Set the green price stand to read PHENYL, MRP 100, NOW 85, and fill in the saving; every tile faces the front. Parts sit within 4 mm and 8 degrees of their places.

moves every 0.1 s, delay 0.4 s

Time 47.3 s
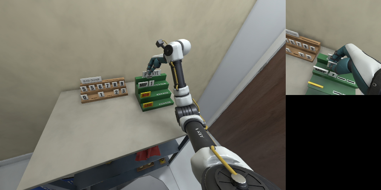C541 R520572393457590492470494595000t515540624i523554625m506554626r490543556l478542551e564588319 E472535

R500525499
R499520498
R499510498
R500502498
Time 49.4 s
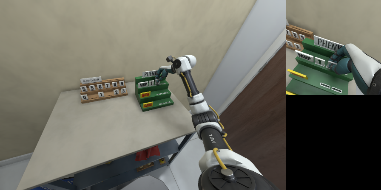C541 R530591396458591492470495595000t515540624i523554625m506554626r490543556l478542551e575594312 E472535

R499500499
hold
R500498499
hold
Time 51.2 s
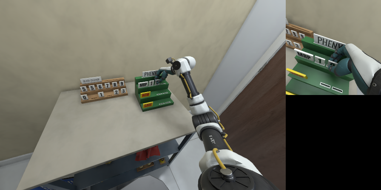C541 R530592396458591492470495595011t515533624i523560625m506559625r490542559l478540553e576594311 E472535

R500477497r500500502
R499466497m500502500
R496462498500501499500
R486464500500503497500
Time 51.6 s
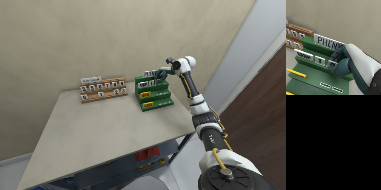C541 R531592396458591492470495595013t515533624i524561625m506561625r490540565l479539558e576594311 E472535

R469468502500505493500m500499500
R452474504501508490500
R440481505501510487500
R438490505501511486500
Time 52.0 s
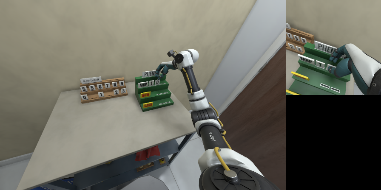C541 R530580395459591492471495596019t515530624i524563625m507564625r490540566l479539560e568589317 E472535

R440500504501510486500
R451511503502509488500
R468519501502506492500
R484520500501503496500
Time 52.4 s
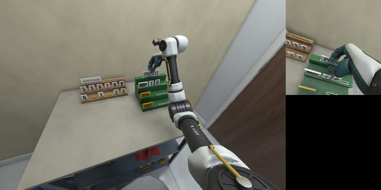C541 R511571398471596497482498598018t515530624i524563625m507563625r490540566l479539560e532585324 E472535

R495512500
R498503499
hold
hold
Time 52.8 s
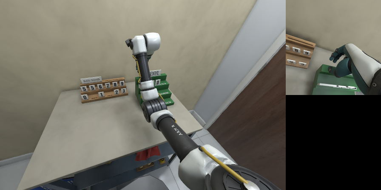C541 R496576400484599501492498600018t515530624i524563625m507563625r490540566l479539560e515586320 E472535

hold
B500500506
B500500519
B501499535
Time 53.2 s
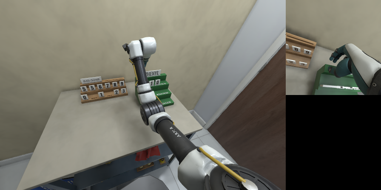C541 R494579400485599501492498600018t515530624i524563625m507563625r490540566l479539560e514587319 E472535

B501499549
B501499560
B501499567
B502498572
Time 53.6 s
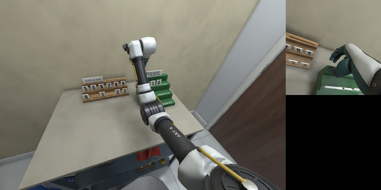C541 R494578400485599501492498600018t515530624i524563625m507563625r490540566l479539560e513587320 E472535

B502498570
B501499566
B501499558
B501499546
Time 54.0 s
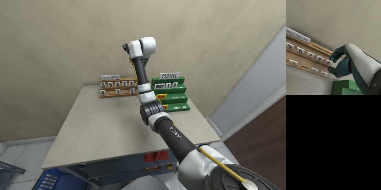C541 R494579400485599501492498600018t515530624i524563625m507563625r490540566l479539560e512587320 E472535

B501500532
B500500516
hold
hold
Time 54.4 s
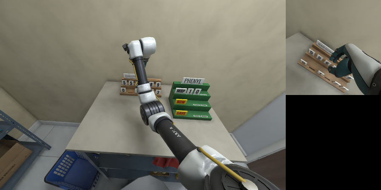C541 R494578400485599501492498600018t515530624i524563625m507563625r490540566l479539560e513587320 E472535

hold
hold
hold
hold
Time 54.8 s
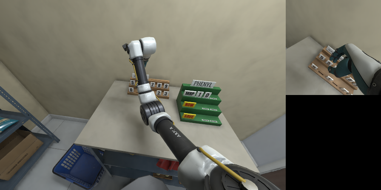C541 R495578400485599501492498600018t515530624i524563625m507563625r490540566l479539560e515587319 E472535

hold
R495506499500502497500
R489516500500504495500
R482527500499507491500
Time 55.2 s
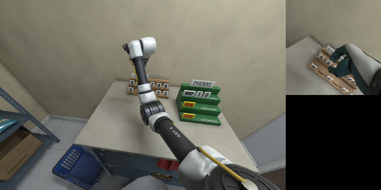C541 R494579400485599501492498600018t515530624i524563625m507563625r490540566l479539560e515587319 E472535

R479532501499509489500
R477534501499509489500
R479533501499509490500
R484526500499507492500
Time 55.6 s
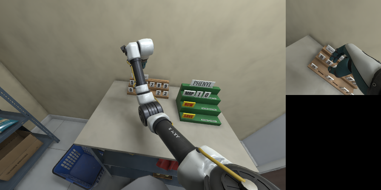C541 R492583400489599501496498600018t515530624i524563625m507563625r490540566l479539560e510589317 E472535

R489518500500505494500
R494508499
R497502499500501498500
hold
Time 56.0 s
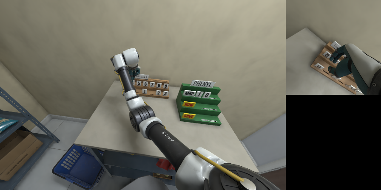C541 R484597401504600499509500600018t515530624i524563625m507563625r490540566l479539560e501589312 E472535

R500497499500500500500
R500498498
hold
hold
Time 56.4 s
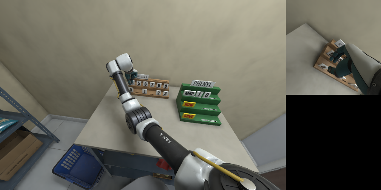C541 R482601402509600499512500599018t515530624i524563625m507563625r490540566l479539560e500589311 E472535

hold
R499508498
R499519498
R500527497
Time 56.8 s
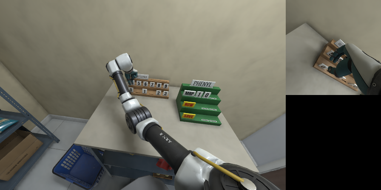C541 R482601402508600499512500599018t515530624i524563625m507563625r490540566l479539560e500589311 E472535

R500526498t500505500i500495500m500495500
R500521498
R499514498t500505500i500495500m500495500
R500506499t500504500i500495500m500495500
Rt500504500i500495500m500495500
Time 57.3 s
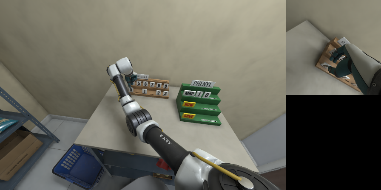C541 R482609401508600499512500599018t515530624i524563625m507563625r490540566l479539560e501594309 E472535

R500498500t500504500i500495500m500494500
Rt500505500i500495500m500495500
Rt500505498i499498499m499498498r500500499l500500499
Rt501512495i499496497m499496496r500500497l500500497
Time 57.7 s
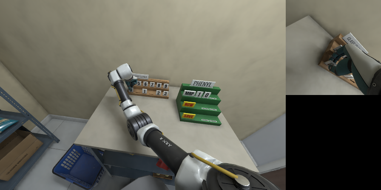C541 R482615401508600499512500599005t515537624i524556626m507556626r490540566l479539560e501596308 E472535

Rt502517493i498494497m499494496
Rt502515494r500500497l501500497
Ri498492497m499493497r500500497l501501498
R500499498l501501498
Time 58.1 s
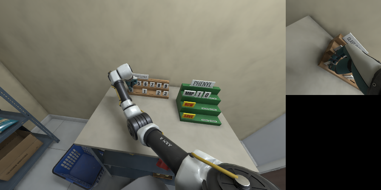C541 R482615402508600499512500599001t515538625i524554626m506554626r490540566l479539559e501596308 E472535

Rr500500497l500500498
R500498498
Rt502514495i499493497r500501497l500500498
hold
